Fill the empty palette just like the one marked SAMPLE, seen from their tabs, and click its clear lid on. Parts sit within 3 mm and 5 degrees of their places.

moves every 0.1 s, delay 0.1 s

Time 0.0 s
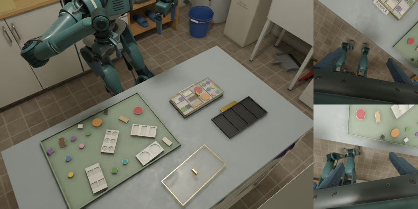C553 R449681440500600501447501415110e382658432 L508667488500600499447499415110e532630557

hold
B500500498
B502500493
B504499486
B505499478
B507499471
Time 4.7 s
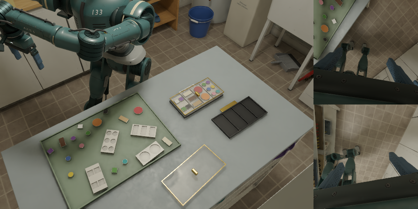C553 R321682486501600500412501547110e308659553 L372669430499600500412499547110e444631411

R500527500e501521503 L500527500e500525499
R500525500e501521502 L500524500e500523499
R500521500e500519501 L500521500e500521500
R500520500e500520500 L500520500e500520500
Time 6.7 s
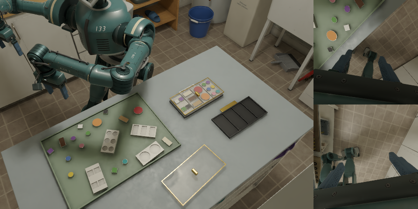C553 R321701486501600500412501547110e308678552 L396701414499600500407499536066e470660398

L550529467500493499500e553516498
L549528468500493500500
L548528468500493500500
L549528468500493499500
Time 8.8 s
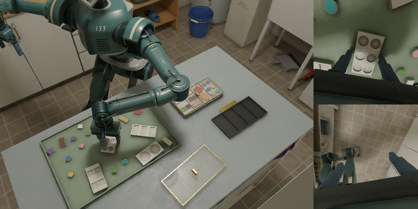C553 R321701486501600500412501547110e308678552 L447736379500600500401500513066e518676405

hold
L500500500499499500481
hold
L500500500500500500500
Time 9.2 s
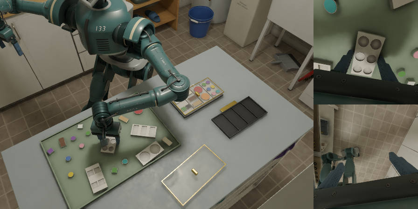C553 R321701486501600500412501547110e308678552 L447736379500600499401500512056e518676405

hold
hold
hold
L499491500
L501482501
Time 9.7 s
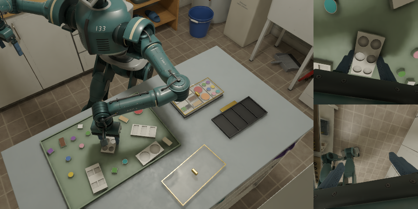C553 R321701486501600500412501547110e308678552 L447735379500600499401500512055e518676405

L508476503500499500500
L517476505500498500500
L530482508500496500500
L542491512500495500500
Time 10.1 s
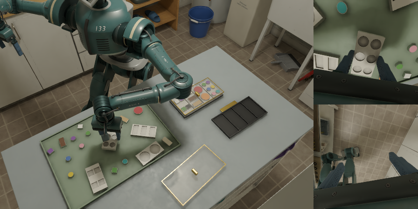C553 R321701486501600500412501547110e308678552 L452726381499600499401500510055e525673409

L554497516500493500500
L561499518501492500500
L564500519501492500500
L564500519500492499500
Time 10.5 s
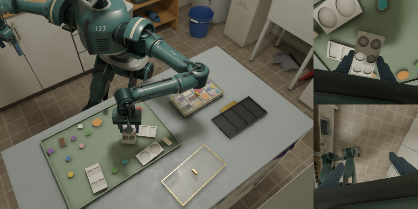C553 R321701486501600500412501547110e308678552 L472724386499600499400499501055e540674421

L564500518500492499500
L565500518501492500500e529502560
L565500519501492500500e523504560
L564500519500492500500e517504558
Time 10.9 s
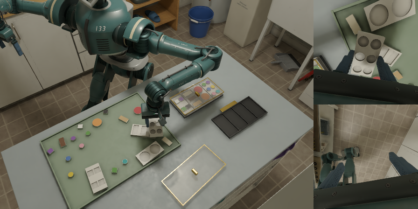C553 R321701486501600500412501547110e308678552 L499724394499600499401499490055e555674446

L563500518500492499500e509503556
L564501518500492499500e505502550
L564500518500492500500e501502545
L564500518500492500500e499502540
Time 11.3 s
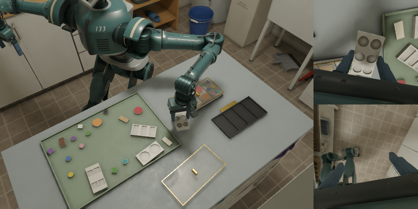C553 R321701486501600500412501547110e308678552 L527724402500600499402499478055e560675470

L564500518500492499500e498500535
L565500518500492499500e497499527
Re500500500 L565499517500492499500e497500520
L564500517500492499500e498499513
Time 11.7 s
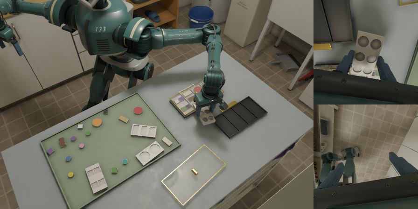C553 R321701486501600500412501547110e308679552 L555724409500600499406499467055e559676486

Re500498501 L564501518500492500500e497499507
L565500518500492500500e500498501
L565499517500492499500e501498495
L564501516500492498500
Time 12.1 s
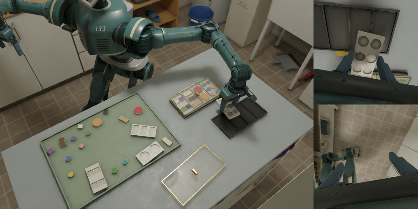C553 R321701486501600500412501547110e308678552 L586724418499600499411499454055e559675489

L557507514500493499500
L548513512500494499500
L536516508500495499500
L524515505500497499500
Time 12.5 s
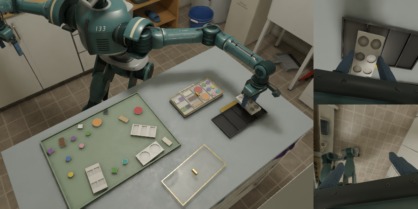C553 R321701486501600500412501547110e308678552 L609728425500600499416499446055e560676482

L512510501
hold
hold
hold
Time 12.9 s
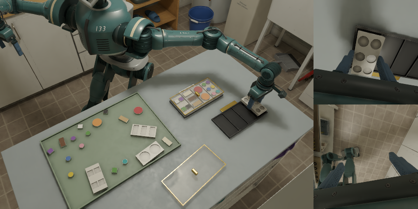C553 R321701486501600500412501547110e308678552 L613732426501600499417500444055e560677480

hold
L502501500
L504503500500500499500
L503504500
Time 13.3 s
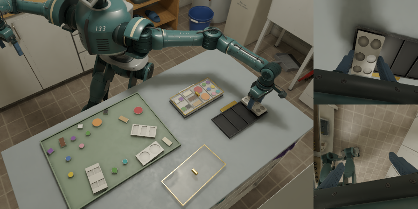C553 R321701486501600500412501547110e308678552 L614732426501600499417500444055e560677480

L501504499
L500504500
L500505500
L500505500
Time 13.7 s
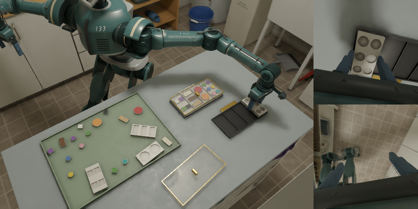C553 R321701486501600500412501547110e308678552 L614734426502600499417501444055e560678480

L500505500
hold
L500501500
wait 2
L500500500500500500514
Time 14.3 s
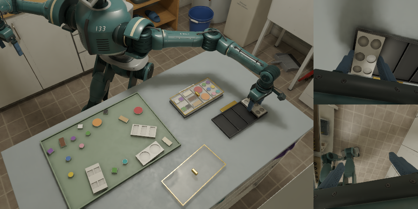C553 R321701486501600500412501547110e308678552 L614735426502600499417501444055e560678479

L500500500500500500507
hold
hold
L500496500
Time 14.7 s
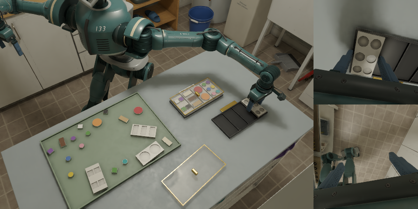C553 R321701486501600500412501547110e308678552 L614735426502600499417501444062e560678479

L500490500
L496484498
L489481495
L479485490500501500504
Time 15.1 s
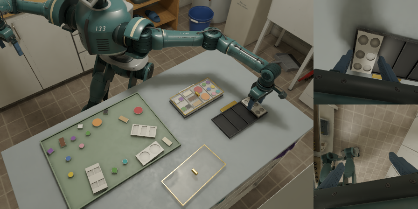C553 R321701486501600500412501547110e308678552 L613731425502600499417501444062e560676481

L468493484
L456499478
L447500474500501500500
L442500472
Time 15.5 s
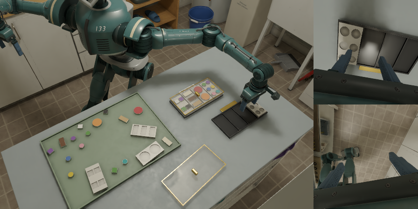C553 R321701486501600500412501547110e308678552 L601728419502600499416501445066e559675484

L441500471501501501500e501502492
L441501471e501505487
L441500470500502501500
L441500471
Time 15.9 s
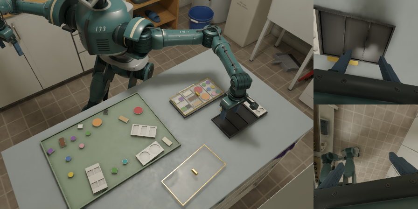C553 R321701486501600500412501547110e308678552 L576728407502600500416501446066e560676481

L441501471
L441500471500501501500
L441499471500502501500e498500464
L441499471e495501459
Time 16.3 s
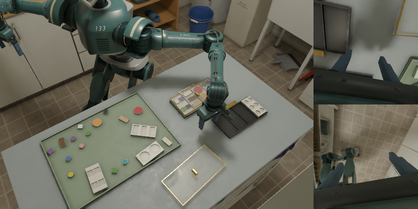C553 R321701486501600500412501547110e308678552 L551728395502600499415501448066e560675470

L441500470e492501455
L442500470500502500500
L442500471
L442500471
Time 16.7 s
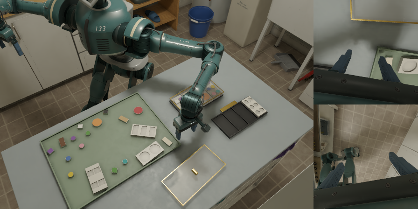C553 R321701486501600500412501547110e308678552 L522728380501600500413501450066e555675446

L441500471499501501500
L441500471499502501500
L442500471
L442500471
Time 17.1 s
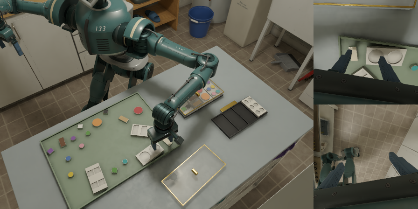C553 R321701486501600500412501547110e308678552 L497728368501600499412500452066e543674425

L442499471500501500500e458497458
L441499471499502500500e453496461
L441500470e449495464
L441500470499501501500
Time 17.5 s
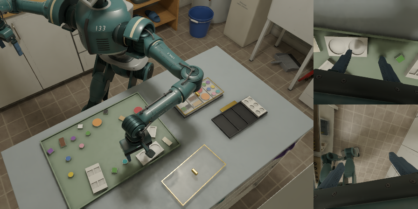C553 R321701486501600500412501547110e308677552 L475728358501600499412500453066e529673411

L442499470499502501500
L446500472
L451500475
L462502480
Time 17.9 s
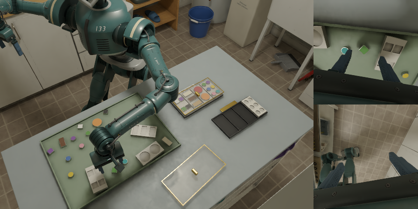C553 R321701486501600500412501547110e308678552 L450728345500600499411500455066e504672399

L474505486499501500500
L486506491
L494503496
L499501499
